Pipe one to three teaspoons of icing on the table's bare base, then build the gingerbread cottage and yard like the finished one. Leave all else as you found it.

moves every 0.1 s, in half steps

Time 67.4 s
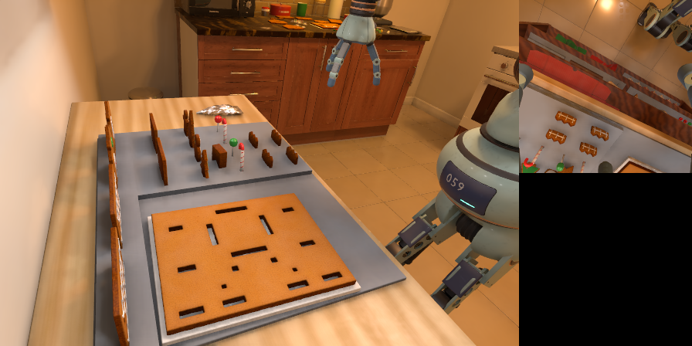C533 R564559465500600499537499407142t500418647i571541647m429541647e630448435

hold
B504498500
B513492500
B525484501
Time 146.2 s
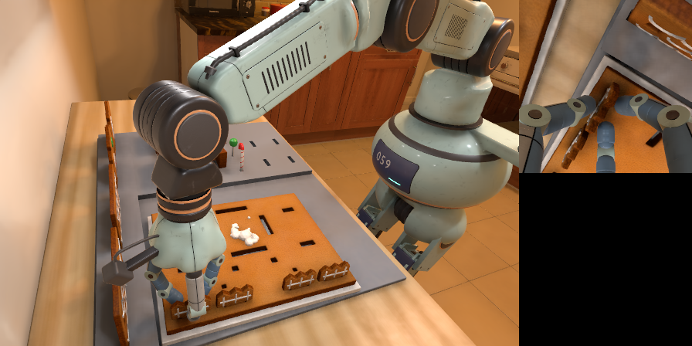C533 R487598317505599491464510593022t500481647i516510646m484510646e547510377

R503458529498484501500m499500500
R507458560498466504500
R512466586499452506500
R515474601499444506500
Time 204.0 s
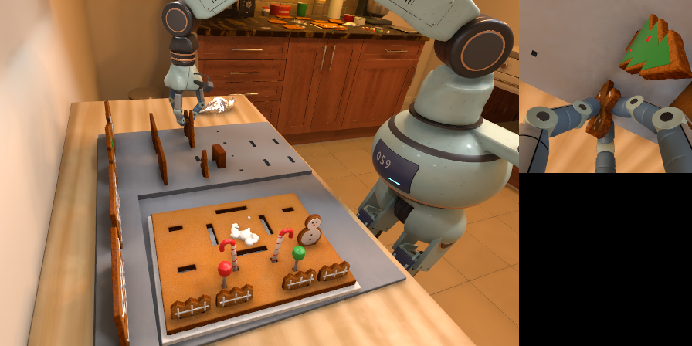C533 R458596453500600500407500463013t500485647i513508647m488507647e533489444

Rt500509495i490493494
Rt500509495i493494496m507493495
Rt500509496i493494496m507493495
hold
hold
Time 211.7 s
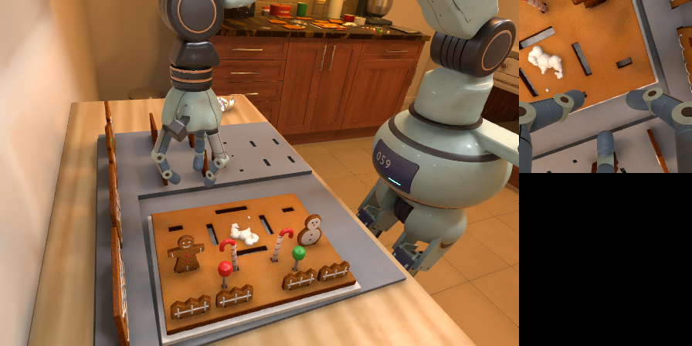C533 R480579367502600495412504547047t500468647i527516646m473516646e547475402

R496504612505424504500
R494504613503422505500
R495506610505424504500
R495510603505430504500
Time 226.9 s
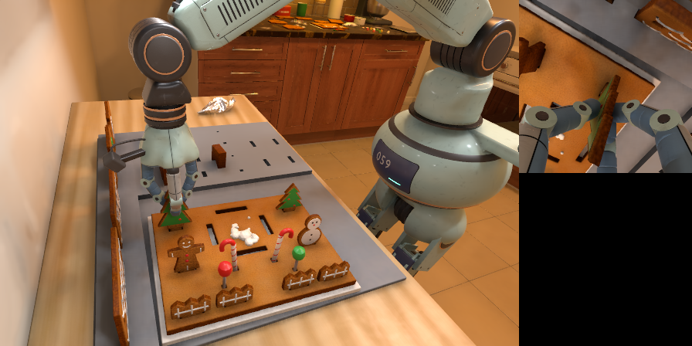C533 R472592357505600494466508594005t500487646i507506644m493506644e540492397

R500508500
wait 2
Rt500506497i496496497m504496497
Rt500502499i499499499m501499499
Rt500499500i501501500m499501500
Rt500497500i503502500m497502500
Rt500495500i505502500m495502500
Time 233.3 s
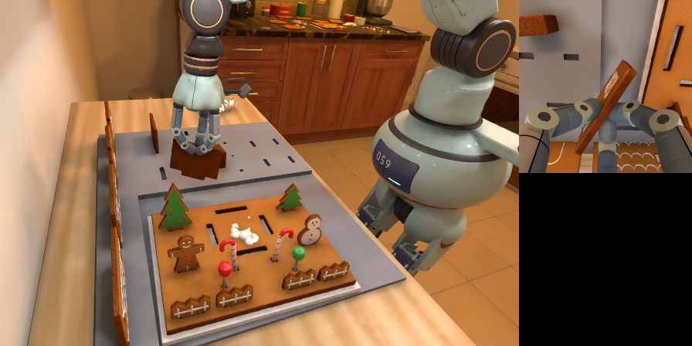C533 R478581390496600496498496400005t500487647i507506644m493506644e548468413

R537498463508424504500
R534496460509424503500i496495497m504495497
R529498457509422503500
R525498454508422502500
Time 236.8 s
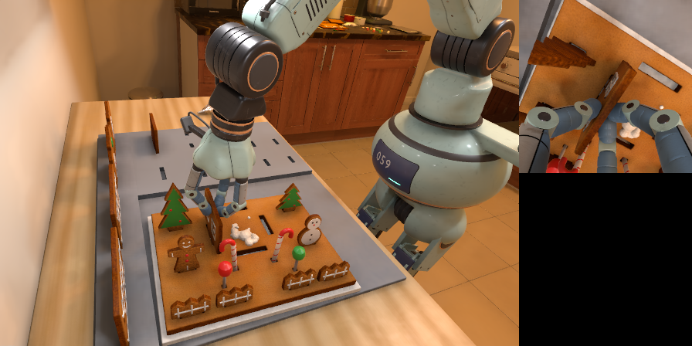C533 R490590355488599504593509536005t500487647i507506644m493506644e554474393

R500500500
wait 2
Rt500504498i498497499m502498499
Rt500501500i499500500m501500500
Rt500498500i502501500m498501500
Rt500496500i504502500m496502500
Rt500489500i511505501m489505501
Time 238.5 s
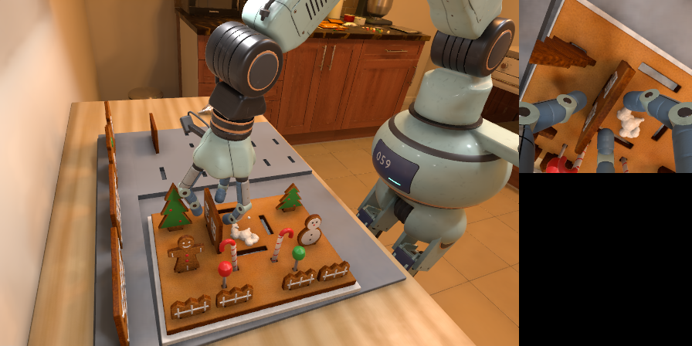C533 R490589355488599504593509536041t500471647i524514646m476514647e554473393

R488452522497522499500
R474454544493548500500
R462468562491568501500
R458484570491576501500
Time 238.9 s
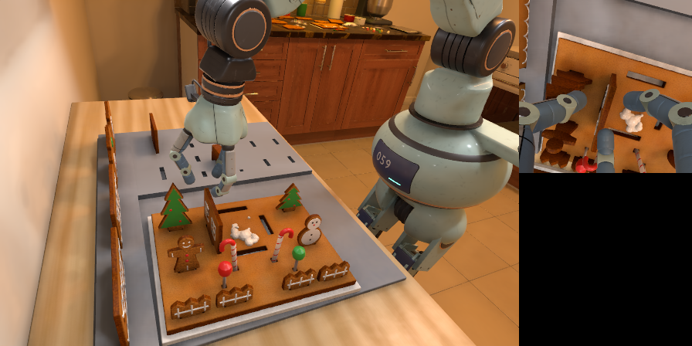C533 R485579364489599503599511503041t500471647i524514646m475514647e554468399

R458496570491576501500
R458502570490578500500
R458502570490578500500
R456502571493578500500
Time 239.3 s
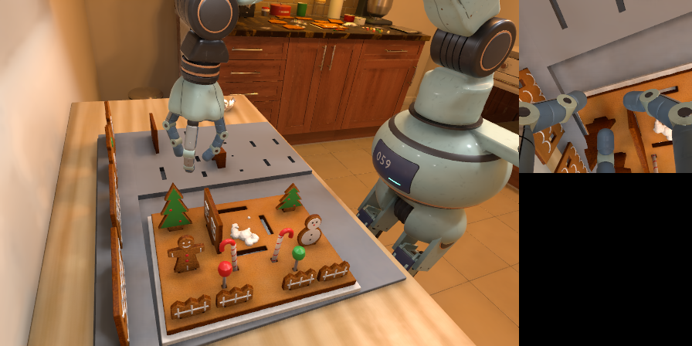C533 R476579379491600502584509446041t500471647i524514646m475514647e549470407

R458502570493578500500
R458502570493578500500
R458502570493578500500
R458504570493578500500
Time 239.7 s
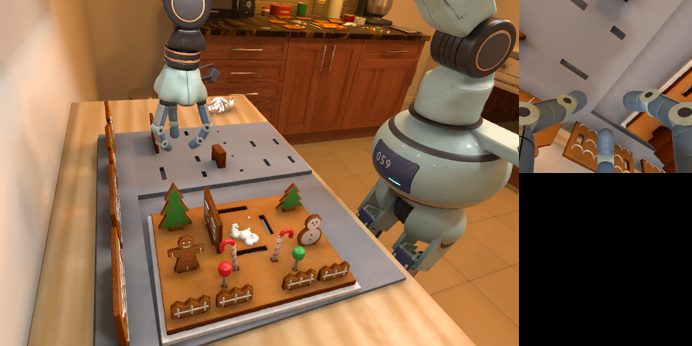C533 R466579394493600501539504408041t500471647i525514646m475514647e544473414

R458504570493578500500
R458502570494578499500
R458502570494580499500
R456502571494580499500
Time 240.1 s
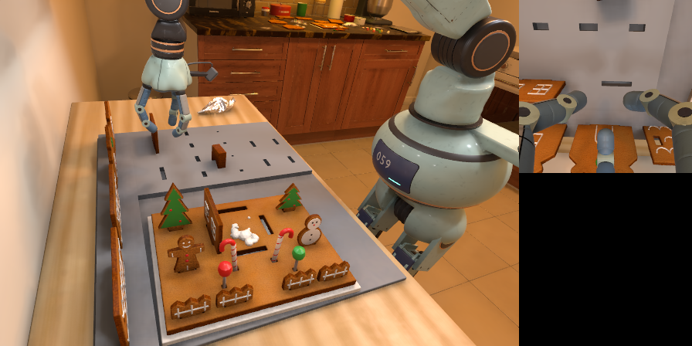C533 R457580410494600501479499402041t500471647i525514646m475514647e538480422

R458502570494578499500
R459504571494578499500
R458506570494578499500
R457510568494578499500
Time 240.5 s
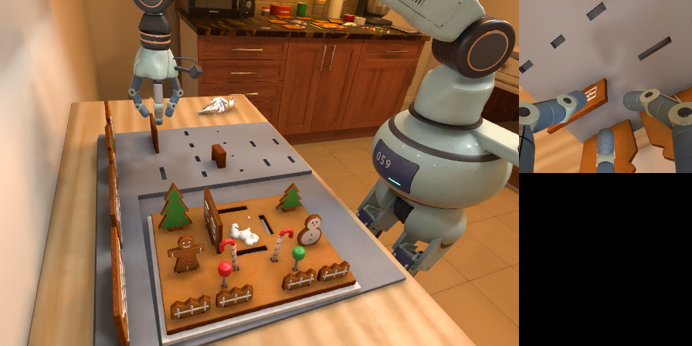C533 R447581425496600499428497431041t500471647i525514646m475514647e532489430

R464516558496566498500
R475522541499546498500
R487520523500526500500
R496510508
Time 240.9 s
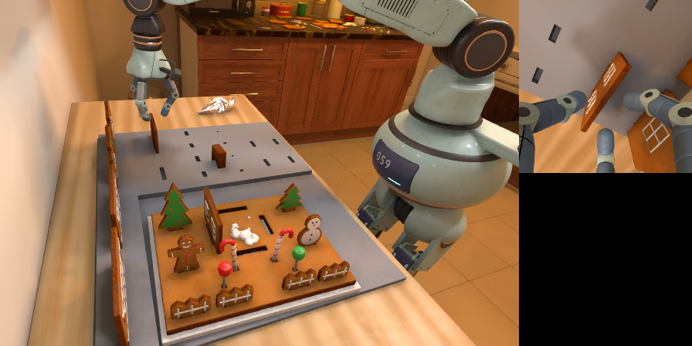C533 R442585435497600499408497462041t500471647i525514646m475514647e528501435

hold
R500500500500500500500
hold
hold
R499518498t500513500i491495501m510494500
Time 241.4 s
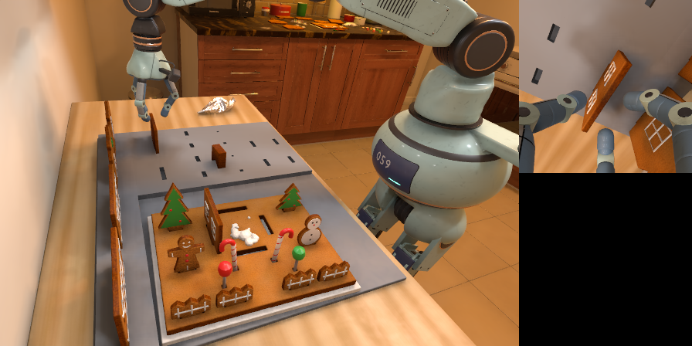C533 R441585435497600499407497463041t500471647i524514646m475514647e528501435

R498534497
R499534498t500513499i490494500m510494500
R500524500i494497499
R500514500t500504500i494497500m505497500
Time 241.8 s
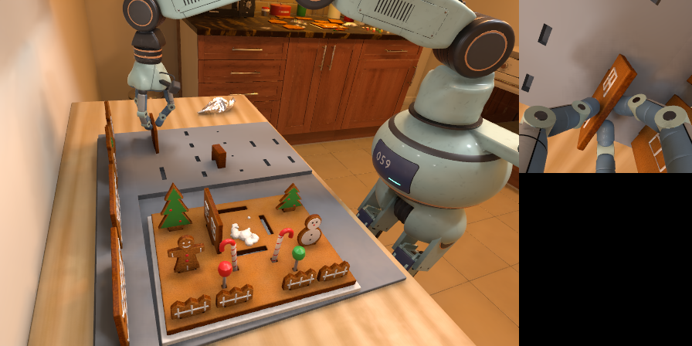C533 R441592434497600499407497463016t500485646i515508647m486508647e527505435

Rt500502500i497498499m503498499
Rt500507497i491495495m509495495
Rt500512493i485491490m515491490
Rt500513493
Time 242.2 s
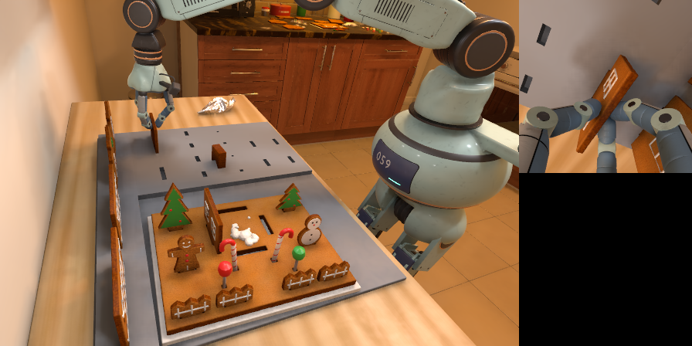C533 R441592434497600499407497463006t500487646i507507644m493507644e527505435

R500500500i491492493m509492493
Rt500513493i492491494m508491494
Rt500514492m508490494
Ri493490494
hold
R500496500m507489494
R502478499
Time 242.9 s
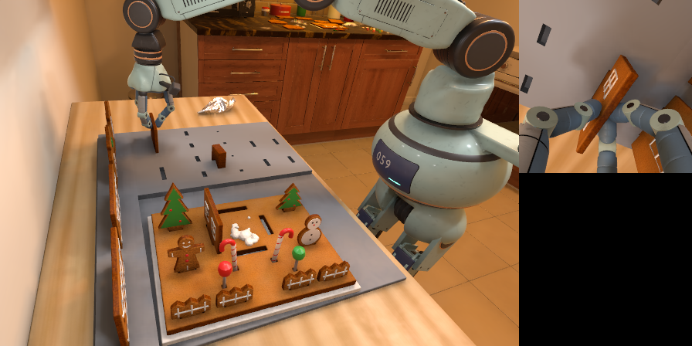C533 R441592434497600499407497463005t500488645i507506643m493506644e527505435

R506458494i494489494m506489494
R526456475501500497500
R548462450
R566476434501502497500t500513493i489492492m511492492
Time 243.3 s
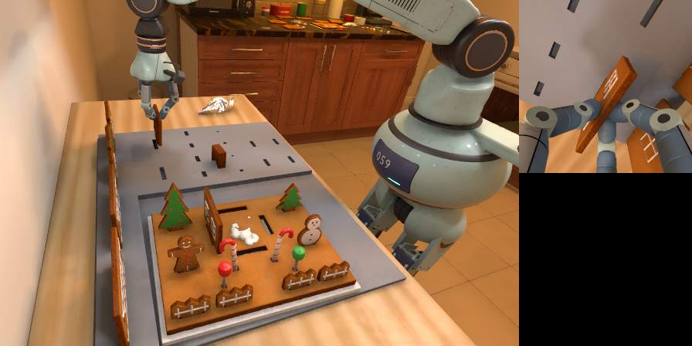C533 R447583429498600499407498463005t500487646i507506643m493506643e531493432

R575488425502502496500
R580494419501500494500
R581496416501500494500
R580498419
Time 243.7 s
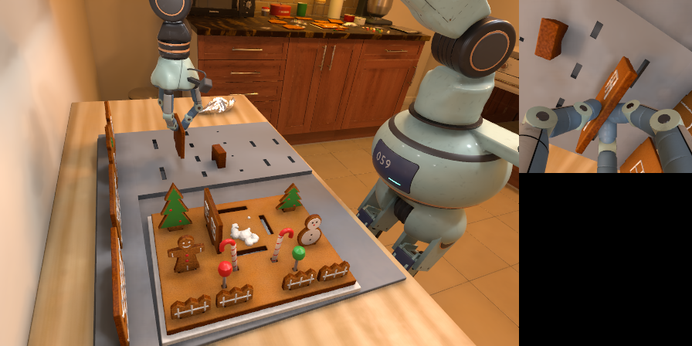C533 R464582412501600500407501463004t500487646i506506643m494506643e540477423

R582498418501502494500
R582498418
R579498417501500494500
R581498416501500494500
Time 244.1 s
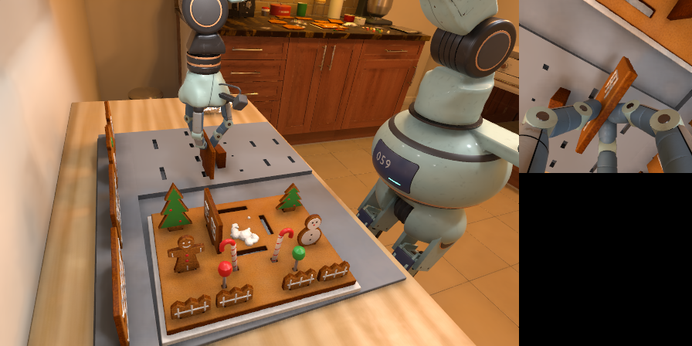C533 R483581394503600502407504464004t500487646i506506643m494506643e548468414

R581498416499502496500
R582498418499502496500
R580498419501500494500
R575502422501500494500i490491493m509491493
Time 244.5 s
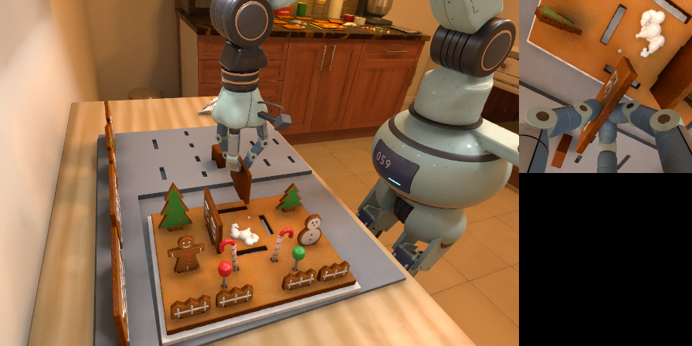C533 R499581378506600502407506465004t500487646i506506643m494506643e557463405

R567506431499500496500
R550514449499500496500
R532520469i490492493m510492493
R514516485
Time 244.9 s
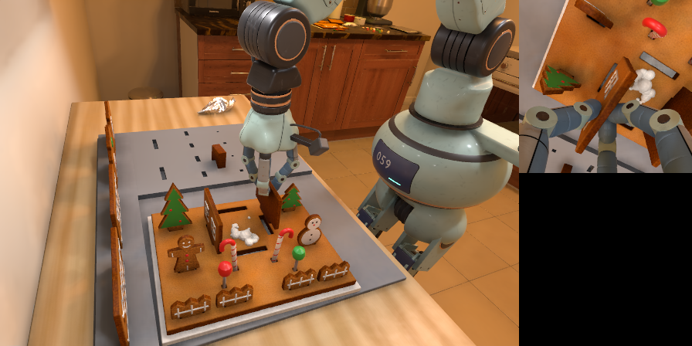C533 R512584364509600503407509465004t500487646i506506643m494506643e560462399

hold
R500500500
hold
hold
R500502500499500503500
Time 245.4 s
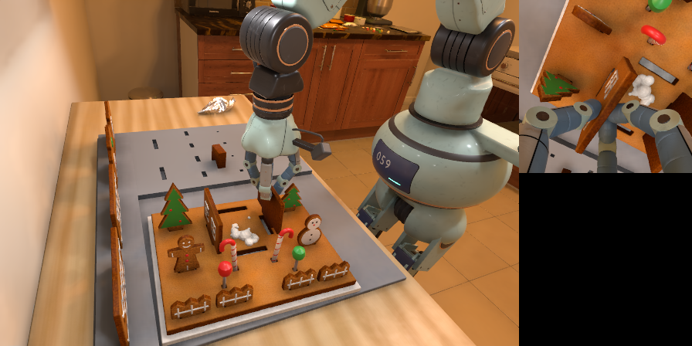C533 R513584363509600503407509465004t500487646i506506643m494506643e560463399

R502506499497500507500
R502508499499500506500
R500510500
hold
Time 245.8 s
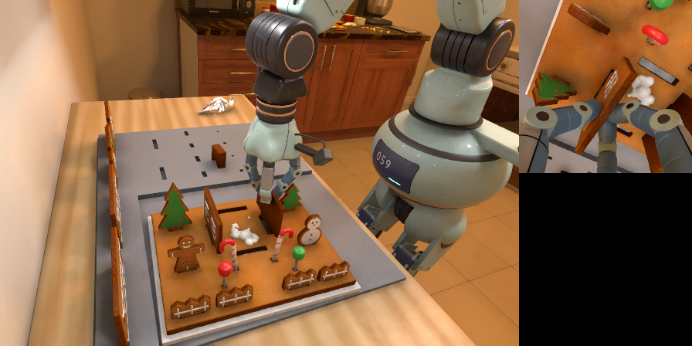C533 R513586363506600502407506465004t500487646i506506643m494506643e560463398

hold
hold
hold
R500504500
R500508500
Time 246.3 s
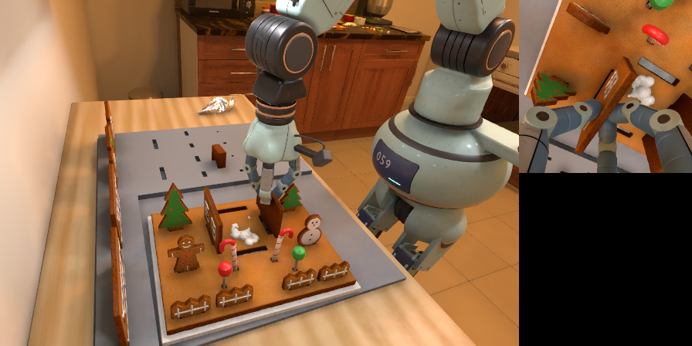C533 R513587363506600502407506465004t500487646i506506643m494506643e560463398

R500510500
R500512500
R500512500
R500508500
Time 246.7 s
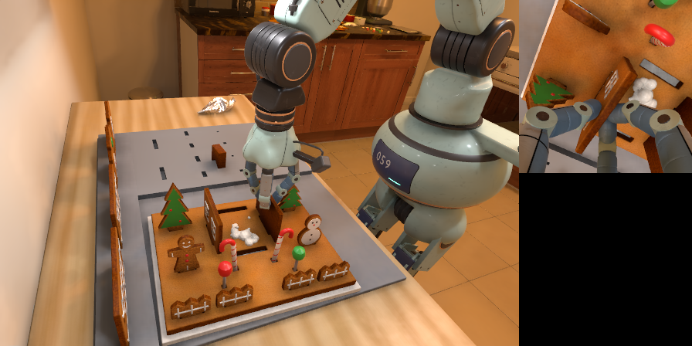C533 R513589363506600502407506465004t500487646i506506643m494506643e559464397

R500504500
hold
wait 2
Rt500510494i492493494m508493494
Rt500499498i503500499m497499499
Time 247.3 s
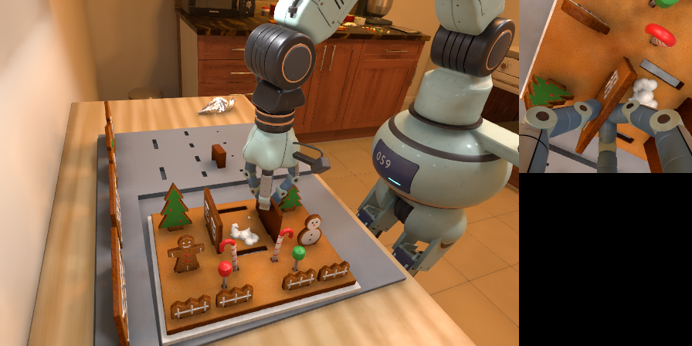C533 R513590363506600502407506465004t500487645i506506643m494506643e559464397

Rt500486501i516507503m484507503
Rt500482502i521510504m479510504
Rt500483502i520510504m480510504
Rt500492501i511505502m489506502
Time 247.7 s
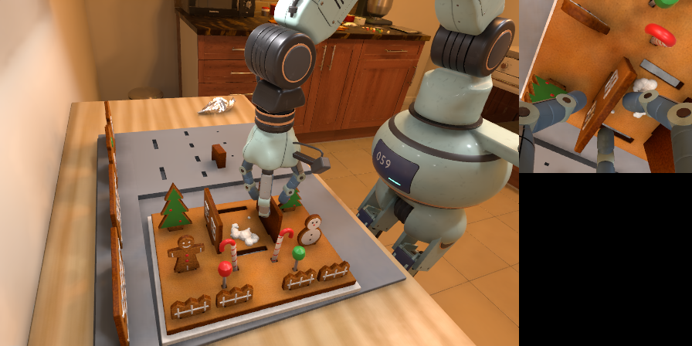C533 R513590363506600502407506465044t500469647i525515646m475515647e559464397

Ri504502500m496502500
hold
hold
hold
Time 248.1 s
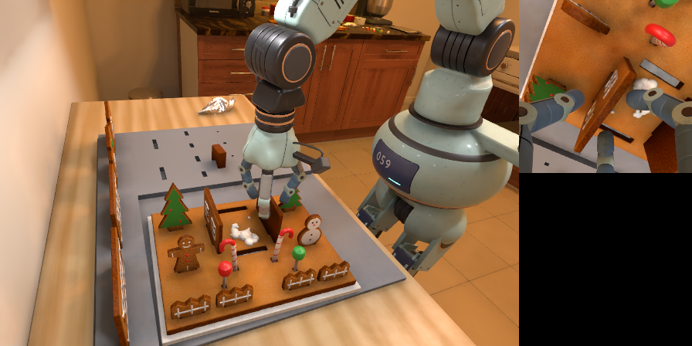C533 R513590363506600502407506465047t500468647i527516646m473516646e559464397

R497488502
R491470504498500501500t500500499
R470458513498500504500
R443460526497500507500
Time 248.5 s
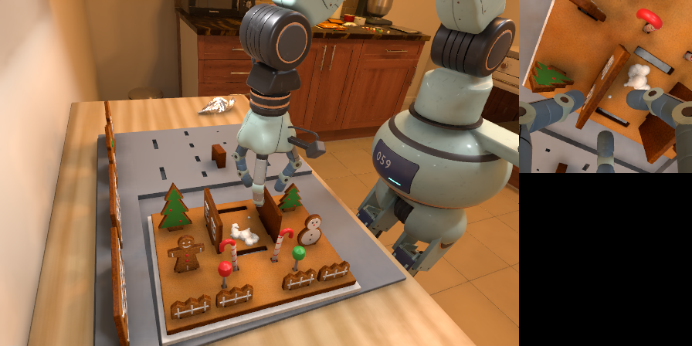C533 R508583365504600501406504465047t500468646i527516646m473516646e560462400

R418468536494498509500
R404476541492498510500
R398480545493500512500
R394482547492500513500
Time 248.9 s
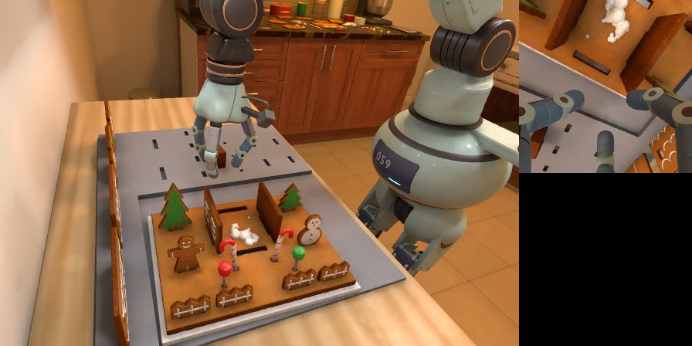C533 R487578374496600496407495464047t500468646i527516646m473516646e555464406

R396484546492498513500
R393482546492498513500
R395482545492498513500
R395482545492498513500
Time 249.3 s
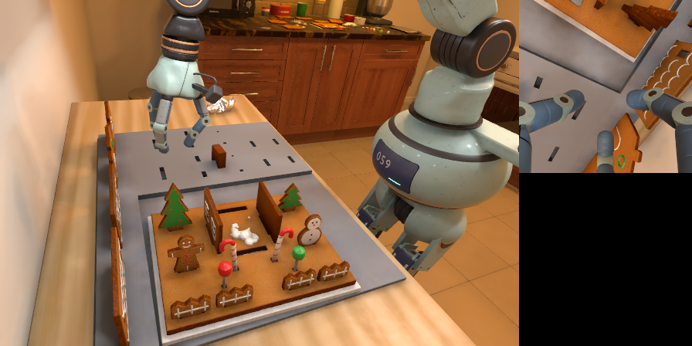C533 R463574384488599489408484463047t500468646i527516646m473516646e546471413

R395482545493500514500
R395482545493500514500
R399486544492498513500
R405490542492498513500
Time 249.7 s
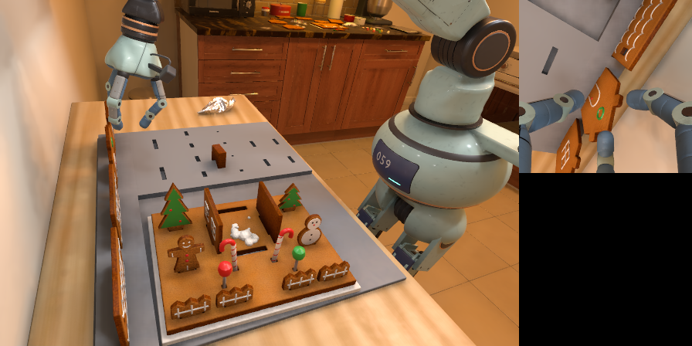C533 R443570392480597484410475464047t500468646i527516646m473516646e537483419

R421500534495500511500
R447512521496500508500
R471516510
R489508505
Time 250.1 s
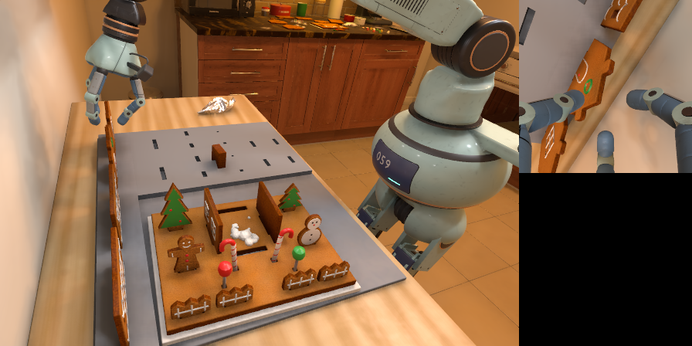C533 R430572398475595480412470464047t500468646i527516646m473516646e530496422

hold
hold
hold
R500514500t500511500i490494500m510494500
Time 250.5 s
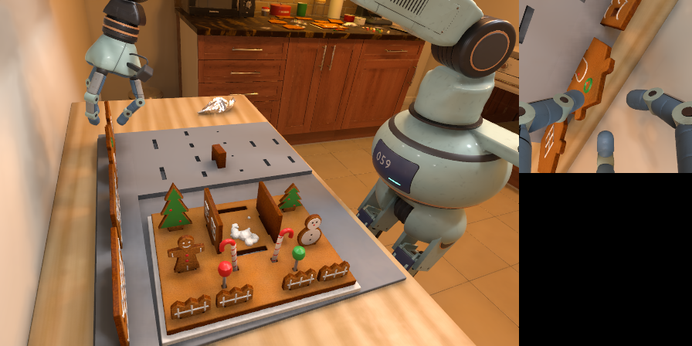C533 R430572398475595480412469464047t500468646i527516646m473516646e530496422

R500528500
R498538501t500511500i490494500m510494500
R498540501t500512500i490494500m511494500
R500532500t500502500i497498499m503498499
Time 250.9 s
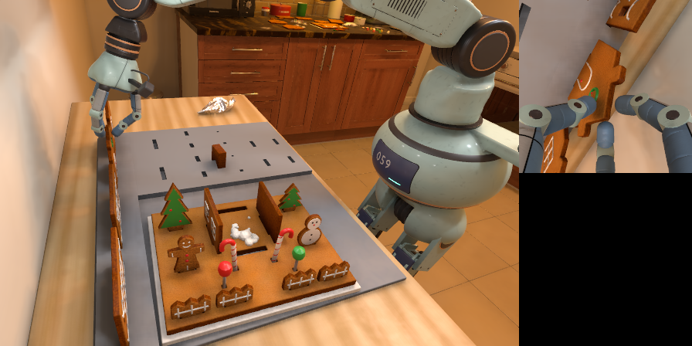C533 R430581398475595480412469464019t500483647i515509647m485509647e529500422

R502520499t500507497i491495495m510494495
R500508500t500501499i499499499m502499499
Rt500507498i492496497m508495497
Rt500512496i488493494m512493494
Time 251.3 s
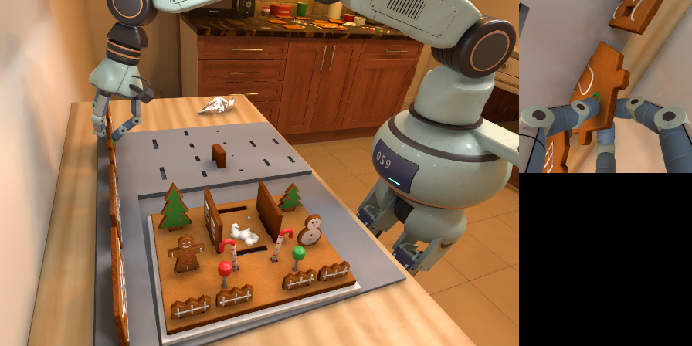C533 R430582398475595480412469464011t500485646i511507645m490507645e529501422

Rt500515493i483490490m516490490
Ri486490491
Ri489490492
Ri490490493m511490492
hold
Ri491490493
hold
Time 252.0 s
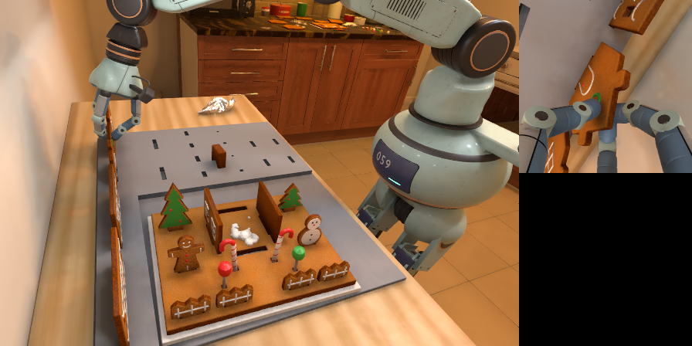C533 R430582398475595480412470464005t500487645i506507644m493506644e529501422

R500496500
R504476499500502500500
R514456500499508498500
R546454500497522492500i489491492m512491491
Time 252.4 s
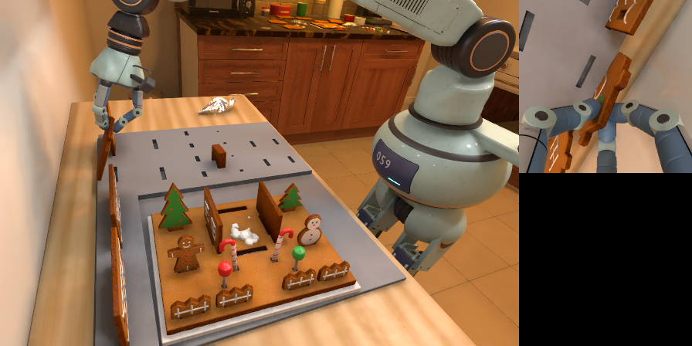C533 R432576398475595481410470469004t500486646i506505643m494505643e530496422

R582464500497536488500
R607468500496546483500t500514493i490493493m510493493
R617474498497552481500
R621478498497556481500
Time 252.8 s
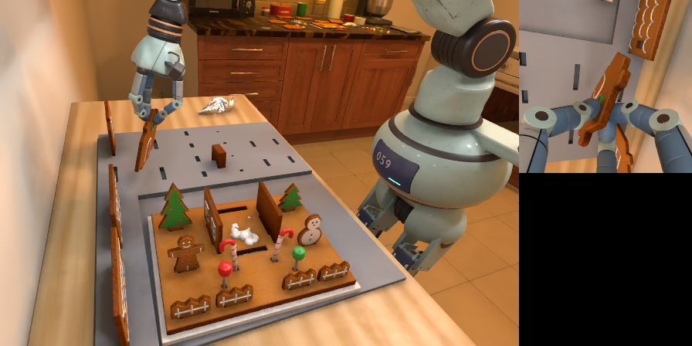C533 R456570398481597486402481504004t500486646i506505643m494505643e543473421

R622480495498558482500
R617478481498558482500
R613476464499560484500
R602474441498560487500
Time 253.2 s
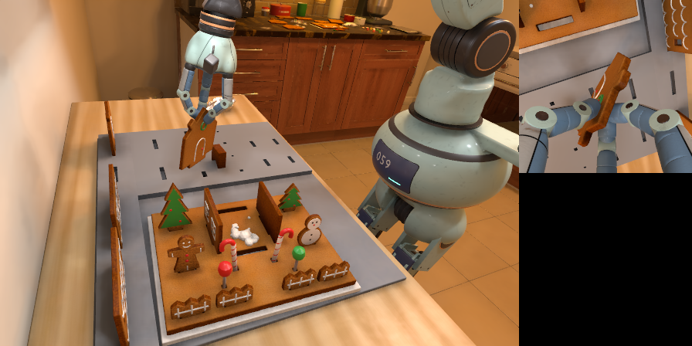C533 R481565393486599492412492547004t500486646i506505643m494505643e558456419

R587474422497556488500
R571476406496552491500
R558476396496546493500
R549476390495544496500
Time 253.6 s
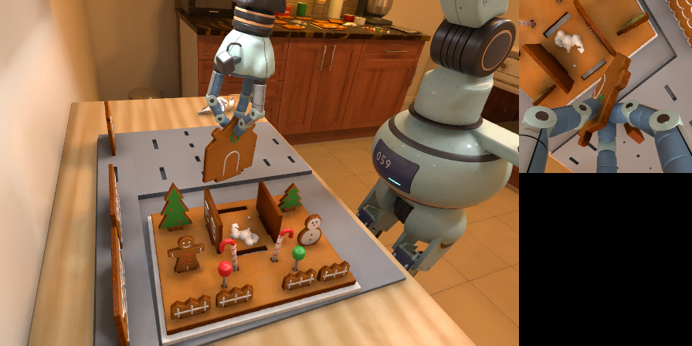C533 R496559372489599494435498576004t500486646i506505643m494505643e568451412

R544476386493542497500
R541482393495538496500
R538488402497536495500
R527502426499528496500t500515492i490493494
